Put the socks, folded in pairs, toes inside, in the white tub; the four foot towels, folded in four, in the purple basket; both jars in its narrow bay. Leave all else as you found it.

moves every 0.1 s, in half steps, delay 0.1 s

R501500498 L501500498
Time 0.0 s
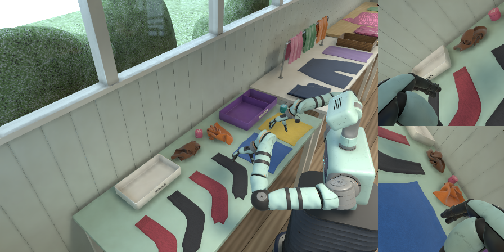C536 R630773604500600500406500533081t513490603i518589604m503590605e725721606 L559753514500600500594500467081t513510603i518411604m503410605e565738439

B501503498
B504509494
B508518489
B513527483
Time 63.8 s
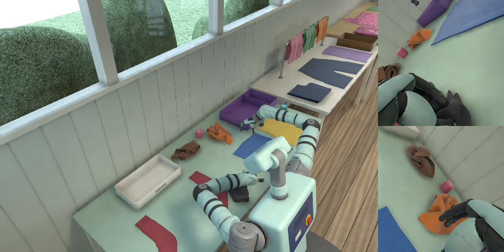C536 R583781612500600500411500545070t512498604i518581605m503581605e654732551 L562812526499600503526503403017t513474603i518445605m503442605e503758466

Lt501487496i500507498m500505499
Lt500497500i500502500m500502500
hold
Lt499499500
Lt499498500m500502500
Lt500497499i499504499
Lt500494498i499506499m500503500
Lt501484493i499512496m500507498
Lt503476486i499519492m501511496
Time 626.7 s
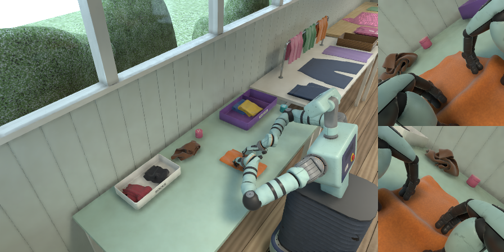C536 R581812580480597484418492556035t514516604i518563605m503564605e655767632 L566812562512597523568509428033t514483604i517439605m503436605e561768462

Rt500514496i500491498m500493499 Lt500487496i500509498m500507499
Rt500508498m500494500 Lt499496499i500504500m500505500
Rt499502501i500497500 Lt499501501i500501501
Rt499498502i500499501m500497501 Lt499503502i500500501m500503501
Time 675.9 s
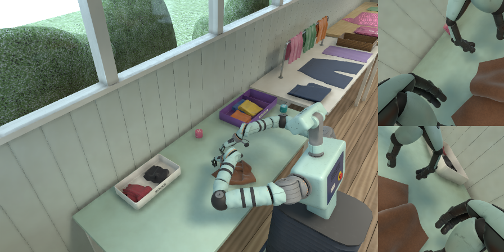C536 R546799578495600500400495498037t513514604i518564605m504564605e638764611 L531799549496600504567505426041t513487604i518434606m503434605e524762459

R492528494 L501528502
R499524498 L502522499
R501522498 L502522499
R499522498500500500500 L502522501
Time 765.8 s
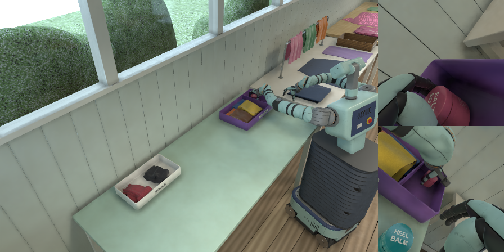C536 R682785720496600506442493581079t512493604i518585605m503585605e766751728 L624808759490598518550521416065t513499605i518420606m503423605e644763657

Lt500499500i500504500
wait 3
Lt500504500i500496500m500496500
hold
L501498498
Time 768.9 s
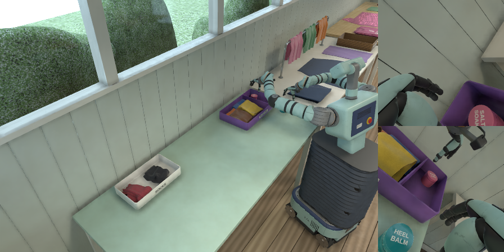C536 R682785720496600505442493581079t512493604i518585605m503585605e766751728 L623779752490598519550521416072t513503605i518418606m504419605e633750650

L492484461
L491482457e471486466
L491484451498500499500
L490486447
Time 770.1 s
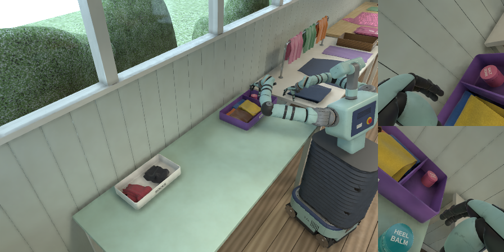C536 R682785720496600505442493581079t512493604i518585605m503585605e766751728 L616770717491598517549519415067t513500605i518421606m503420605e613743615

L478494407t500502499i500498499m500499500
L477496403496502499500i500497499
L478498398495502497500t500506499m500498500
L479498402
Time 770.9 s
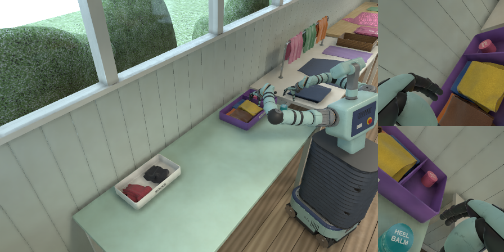C536 R682785719496600506442493581079t512493604i518585605m503585605e766751728 L607768681493599513547515413070t513502604i518419605m503419605e614732580

hold
hold
R492510494503494503500m501501500
R480522489505488505500t500499500i500501500
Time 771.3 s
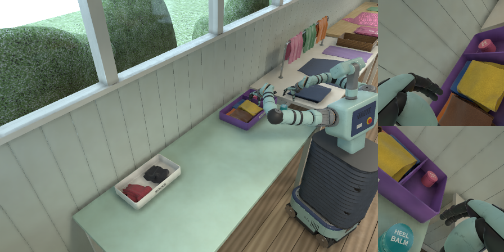C536 R682785719496600506442493581079t512493604i518585605m503585605e766751728 L607768681494599513548514413070t513502604i518419605m503419605e614732581

R478530487505486503500
R483532490503488503500m500501500
R485534491503492503500
R490536494503494503500
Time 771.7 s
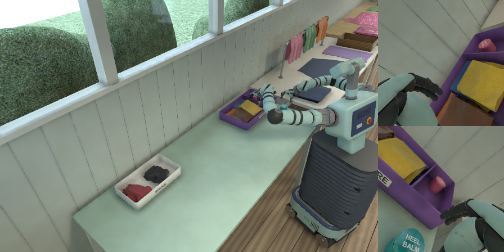C536 R677791717493599508435489575081t512493604i518586605m504586605e764757726 L607768681494599513548514413070t513502604i518419605m503419605e614732581

R493540496
R495542497
R499538498500500500500
R501534498
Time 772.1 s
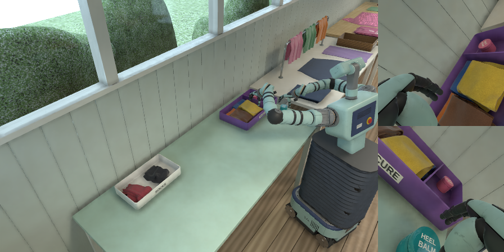C536 R675800717492599509433488573081t512493604i518586605m504586605e764763725 L607768681494599513548514413070t513502604i518419605m503419605e614732581

R502530499
R502528499
R502524499
R502518499
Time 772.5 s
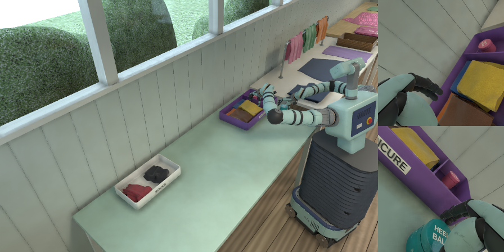C536 R675807717492599509433488573081t512493604i518586605m504586605e764768724 L607768681494599513548514413070t513502604i518419605m503419605e614732581

R503510497
hold
hold
hold
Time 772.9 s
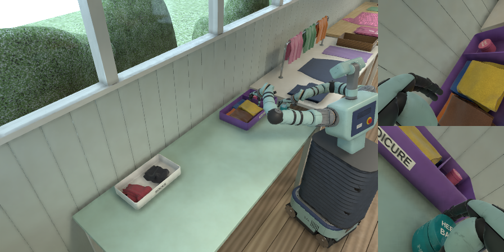C536 R675809716492599509433488573081t512493604i518586605m504586605e764769724 L607768681494599513548514413070t513502604i518419605m503419605e614732581

hold
Rt501503500i500497500m500497500
Rt501504501i500498501m500498500
Rt501513503i500492502m500495501
Rt500504500i500498500m500499500
Rt500510501i500493501m500496500
Rt500497498i500501498
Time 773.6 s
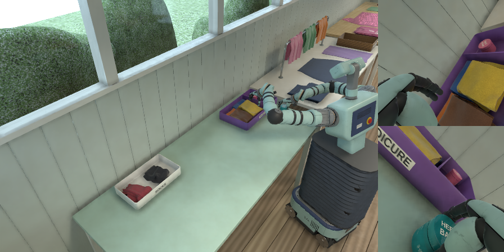C536 R675809717492599509433488573067t513502606i518580606m504582606e764769724 L607768681494599513548514413070t513502604i518419605m503419605e614732581

Rt500498500i500501500m500499500
Rt500509500i500494500m500495500
Rt500501499i500498500m500497500
Rt500499499i500499499m500497500
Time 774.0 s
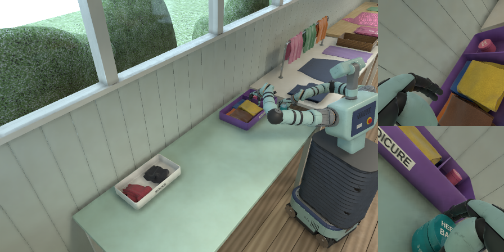C536 R675809717492599509433488573059t513505606i518576606m504578605e764769724 L607768681494599513548514413070t513502604i518419605m503419605e614732581

Ri500503499
Rt500507500i500495500m500495500
Rt500500499i500499500m500498500
Rt500502500i500496500m500497500
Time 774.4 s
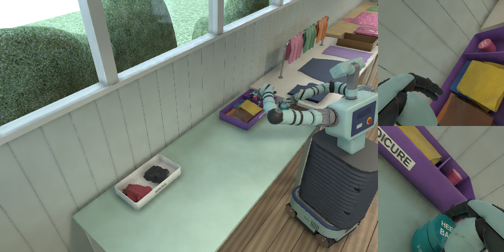C536 R675809717492599509433488573057t513506605i518575606m504575605e764769724 L607768681494599513548514413070t513502604i518419605m503419605e614732581

Rt500506500i500495500m500497500
Rt500501500i500499500m500499500
Rt500503500i500499500m500499500
Rt500511499i500494500m500496499
Rt501523497i500486499m500492499
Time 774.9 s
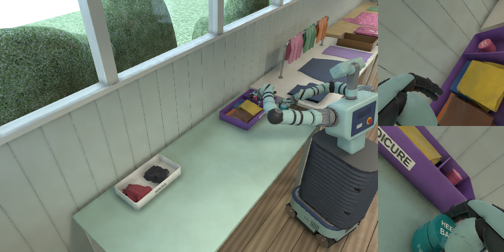C536 R675809716492599509433488573052t513508605i518572606m504572605e764769724 L607768681494599513548514413070t513502604i518419605m503419605e614732581

Rt502527495i499483498m500490498
Rt502525495i499484498
Rt502527494i499481497m500488498
hold
hold
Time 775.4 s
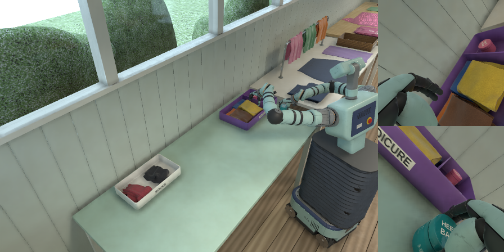C536 R675809717492599509433488573047t513511605i518570605m503570605e764769724 L607768681494599513548514413070t513502604i518419605m503419605e614732581

hold
R502500499
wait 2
R502486499
R502472499
R502468499
R502466499
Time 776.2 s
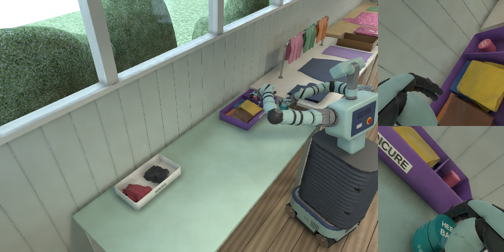C536 R675806717492599509433488573047t513510605i518570605m503570605e764768724 L607768681494599513548514413070t513502604i518419605m503419605e614732581

R499462498
R499462498
R499460502
R495454505
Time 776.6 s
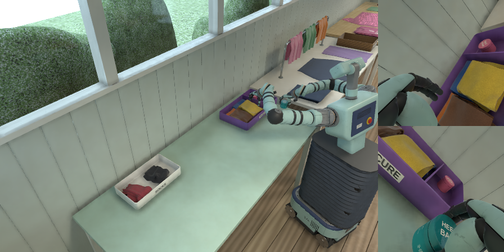C536 R675799717492599509433488573047t513510605i518570605m503570605e763763725 L607768681494599513548514413070t513502604i518419605m503419605e614732581

R490450509
R485452512
R479460516
R478472518t501528493
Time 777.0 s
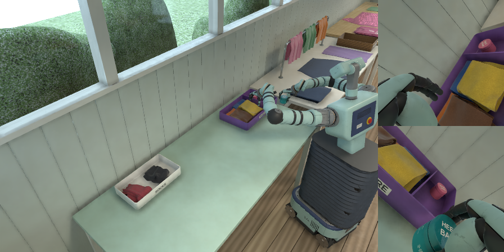C536 R672788719492599509433488573047t513510605i518570605m503570605e761757725 L607768681494599513548514413070t513502604i518419605m503419605e614732581

R471482524
R464490530501498502500
R456494536501494502500
R450496540502492499500
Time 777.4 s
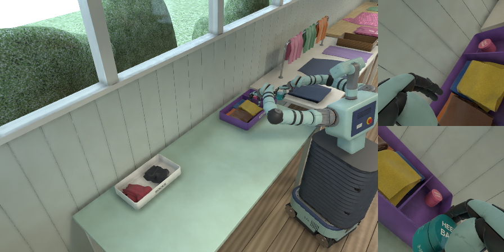C536 R665784725492599509432488573047t513510605i518570605m503570605e756755723 L607768681494599513548514413070t513502604i518419605m503419605e614732581

R447496543502494501500
R447496543501494502500
R454498539501494502500
R461500533503494503500
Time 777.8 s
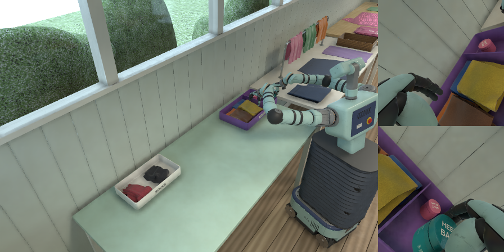C536 R653783734492599508428489569047t513510604i518570605m503570605e747754719 L607768681494599513548514413070t513502604i518419605m503419605e614732581

R470504527
R476510521501498502500
R480520518501498502500
R481530515502498501500
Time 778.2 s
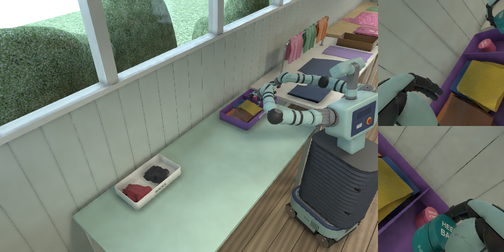C536 R646784741491599507427489567047t513510604i518570605m503570605e740753714 L607768681494599513548514413070t513502604i518419605m503419605e614732581

R487536512
R492536508
R497524503
hold
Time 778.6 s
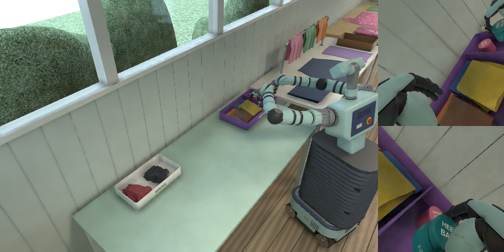C536 R642792744491599508426488566047t513510604i518570605m503570605e736755710 L607768681494599513548514413070t513502604i518419605m503419605e614732581

hold
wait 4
R504498499
hold
hold
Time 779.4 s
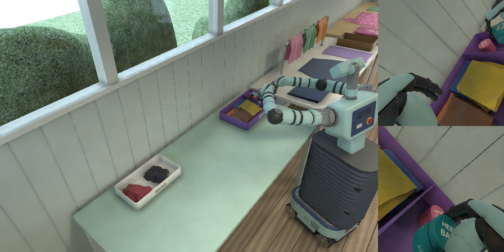C536 R642793744491599508426488566047t513510604i518570605m503570605e736756710 L607768681494599513548514413070t513502604i518419605m503419605e614732581

R504520499
R502542499
R502546499500498500500
R502540499 L502500499
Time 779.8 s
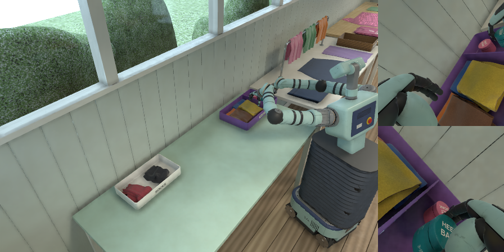C536 R642799744491599508426488566047t513510604i518570605m503570605e736758709 L607768681494599513548514413070t513502604i518419605m503419605e614732581

R504532499
R503524497
R503518497
R504514499e497500497
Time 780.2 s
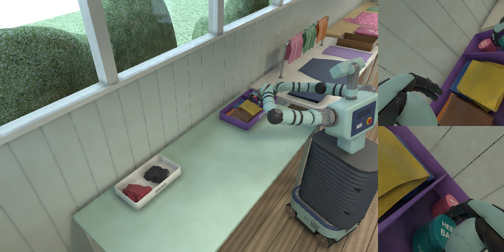C536 R642806744491599508425488565047t513510604i518570605m503570605e736762708 L607768681494599513548514413070t513502604i518419605m503419605e614732581

R502508499e497496497
R501504498
hold
R504502499
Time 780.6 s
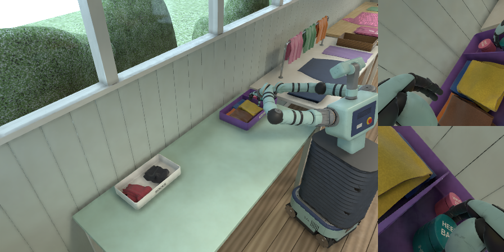C536 R642808744491599508425488565047t512510604i518570605m503570605e735762707 L607768681494599513548514413070t513502604i518419605m503419605e614732581

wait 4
Rt501521496i499487498m501492499
Rt500507500i500495500m500497500
Rt500499500i500501500m500501500
Rt500499500i500501500m500501500
Rt500499500i500502500m500502500
Rt500498500i500502500m500502500
Rt500496500i500505500m500505500
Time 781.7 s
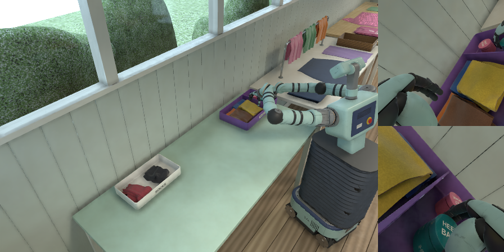C536 R642808744491599508425488565052t512508604i518572605m503572605e735762707 L607768681494599513548514413070t513502604i518419605m503419605e614732581

Rt500492500i500507500m500506500
Rt501494500i500504500m500504500
Rt501497500i500501500m500501500
Rt500497500i500502500m500503500
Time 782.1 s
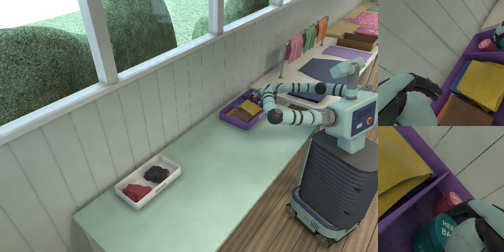C536 R642808744491599508425488565064t512501605i518578605m503578605e735762707 L607768681494599513548514413070t513502604i518419605m503419605e614732581

Rt500497500i500503500
hold
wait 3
R502482499
R502466499
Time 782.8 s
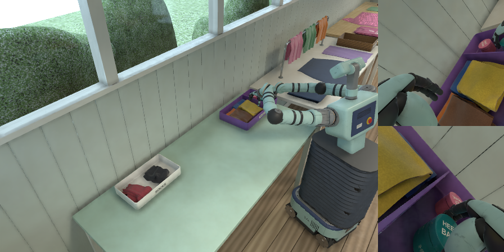C536 R642808744491599508425488565070t513498605i518581605m503581605e735762707 L607768681494599513548514413070t513502604i518419605m503419605e614732581

R503460497
R503458497
R504456499
R504456499
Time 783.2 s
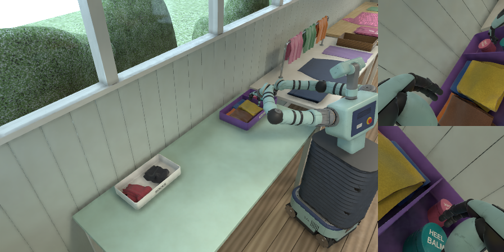C536 R642800744491599508425488565070t513498605i518581605m503581605e736759709 L607768681494599513548514413070t513502604i518419605m503419605e614732581

R505454497
R509452496
R514450492
R516448490
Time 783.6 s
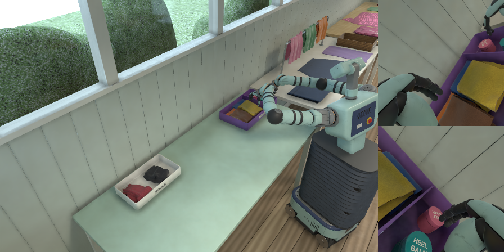C536 R643789743491599508425488565070t513498605i518581605m503581605e737754711 L607768681494599513548514413070t513502604i518419605m503419605e614732581

R520450491
R522456488m500501500e519476518
R525462485500502500500
R530464482t500499500i500501500m500501500
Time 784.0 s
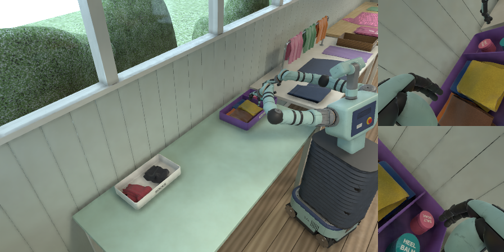C536 R646779741490599508425487565070t513498605i518581605m503581605e741750715 L607768681494599513548514413070t513502604i518419605m503419605e614732581

R538466478498504501500m500501500
R545470474498506499500t500497500i500502500m500502500
R553472472499508498500
R558474468500508500500t500497500i500503500m500503500
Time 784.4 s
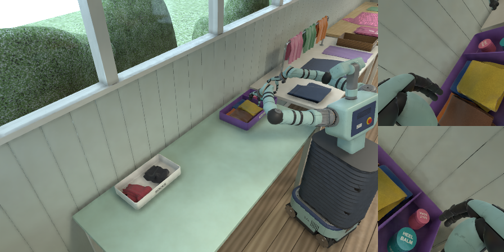C536 R654771736491599509428487568073t512497605i518582605m503582605e748747720 L607768681494599513548514413070t513502604i518419605m503419605e614732581

R563478463498508499500
R561482463498510499500
R540488477
hold
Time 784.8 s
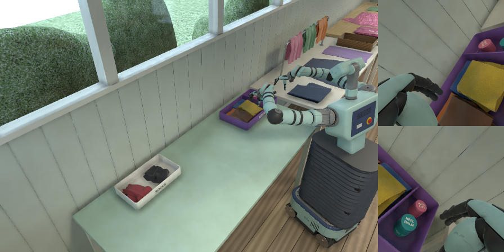C536 R667766729491599509432487573079t512493604i518585605m503585605e757744724 L607768681494599513548514413070t513502604i518419605m503419605e614732581

hold
hold
hold
hold
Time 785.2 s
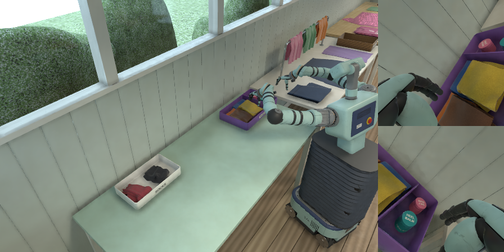C536 R668765728491599509433488573079t512493604i518585605m503585605e758743725 L607768681494599513548514413070t513502604i518419605m503419605e614732581

hold
hold
hold
hold
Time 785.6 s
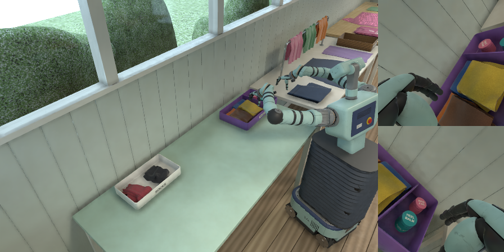C536 R668765728491599509433488573079t512493604i518585605m503585605e758743725 L607768681494599513548514413070t513502604i518419605m503419605e614732581

hold
hold
hold
hold
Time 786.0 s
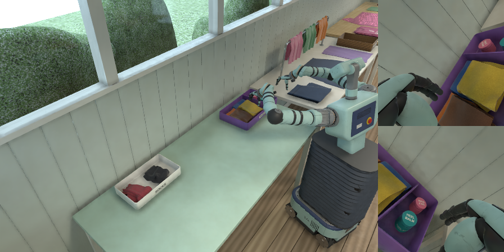C536 R668765728491599509433488573079t512493604i518585605m503585605e758743725 L607768681494599513548514413070t513502604i518419605m503419605e614732581

done
